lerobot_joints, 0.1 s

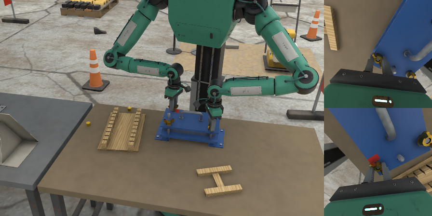R joints 28 29 -84 123 30 -96 5, 270 -60 966, 0 0 -100, 99 -13 0, 23. L joints 43 47 -90 122 44 -79 25, 348 177 966, 0 0 -100, -82 -57 0, 23. Torso joints 912. Base. Camera 1626 506 1879, -77 -36 -53, -43 90 1
{"right_j1.pos": 27.5, "right_j2.pos": 29.4, "right_j3.pos": -83.8, "right_j4.pos": 123.1, "right_j5.pos": 30.3, "right_j6.pos": -95.9, "right_j7.pos": 4.7, "right_grip.pos": 21, "left_j1.pos": 43.3, "left_j2.pos": 46.9, "left_j3.pos": -90.5, "left_j4.pos": 121.8, "left_j5.pos": 43.7, "left_j6.pos": -78.8, "left_j7.pos": 24.9, "left_grip.pos": 21, "t1.pos": 911.6, "forward.pos": 0.0, "left.pos": 0.0, "turn_left.pos": 0.0}

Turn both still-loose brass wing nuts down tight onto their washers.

{"right_j1.pos": 22.7, "right_j2.pos": 29.1, "right_j3.pos": -78.9, "right_j4.pos": 123.5, "right_j5.pos": 27.8, "right_j6.pos": -97.6, "right_j7.pos": 20.8, "right_grip.pos": 0, "left_j1.pos": 46.9, "left_j2.pos": 46.8, "left_j3.pos": -94.5, "left_j4.pos": 121.9, "left_j5.pos": 44.6, "left_j6.pos": -77.1, "left_j7.pos": 6.8, "left_grip.pos": 0, "t1.pos": 910.7, "forward.pos": -0.1, "left.pos": -0.1, "turn_left.pos": 0.0}
